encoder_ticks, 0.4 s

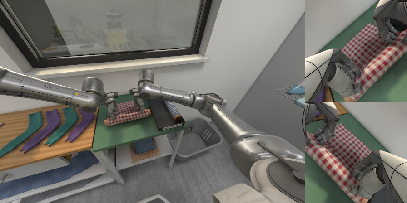R joints 60 39 -52 113 60 -93 59, 611 -70 49, -31 -2 -95, 91 28 -30, 19, tips 16 33 134, 25 68 135, 7 68 136, -11 69 131. L joints 107 51 -116 119 74 -45 90, 598 91 49, -31 -2 -95, -94 13 30, 20, tips 16 -32 134, 25 -69 135, 7 -68 135, -11 -69 131. Torso joints 581. Base. Camera 138 -22 510, 74 -20 -64, -26 -97 0
2733,2490,1459,3328,2727,989,2725,19,16,33,134,25,68,135,7,68,136,-11,69,131,3270,2624,726,3398,2886,1533,3069,20,16,-32,134,25,-69,135,7,-68,135,-11,-69,131,581,0,0,2048

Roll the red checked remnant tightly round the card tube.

2718,2510,1470,3409,2735,957,2773,19,16,33,134,25,68,135,7,68,136,-11,69,132,3288,2644,721,3471,2849,1517,3131,20,16,-32,134,25,-69,135,7,-68,135,-11,-69,131,582,0,0,2048
